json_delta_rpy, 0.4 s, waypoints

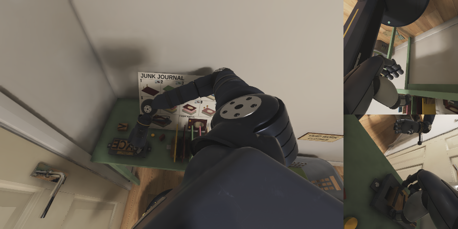R 400 -142 32, 33 24 -92, -58 82 1, 33, tips 15 13 124, 15 78 126, 6 45 63, -10 43 56, -22 42 51. L 143 88 -29, 41 -91 5, 44 25 86, 50, tips 15 -14 124, 21 -79 125, 4 -79 125, -12 -80 122, -27 -82 109. Base. Head -49 54. Camera 98 -55 664, 39 -44 -81, -75 -66 0

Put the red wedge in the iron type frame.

{"right": {"position": {"x": -8.2, "y": -12.3, "z": 31.6}, "rotation": {"roll": 0.1, "pitch": 4.0, "yaw": -4.9}, "grip": 0.41, "thumb": {"thumb_x": 0.0, "thumb_y": -3.8, "thumb_z": 0.0}, "index": {"index_x": 0.0, "index_y": 6.0, "index_z": 0.0}, "middle": {"middle_x": 0.0, "middle_y": -0.3, "middle_z": 7.5}, "ring": {"ring_x": 0.0, "ring_y": -2.0, "ring_z": 5.0}, "little": {"little_x": -0.1, "little_y": -1.2, "little_z": 4.2}}, "left": {"position": {"x": 0.2, "y": -0.1, "z": 0.1}, "thumb": {"thumb_x": 0.1, "thumb_y": 0.5, "thumb_z": 0.0}, "index": {"index_x": 0.0, "index_y": 0.0, "index_z": 0.1}, "middle": {"middle_x": 0.0, "middle_y": 0.5, "middle_z": -0.5}, "ring": {"ring_x": 0.0, "ring_y": 0.1, "ring_z": 0.0}, "little": {"little_x": 0.2, "little_y": -0.4, "little_z": -0.1}}, "head": {"pan": 0.1, "tilt": 0.0}}
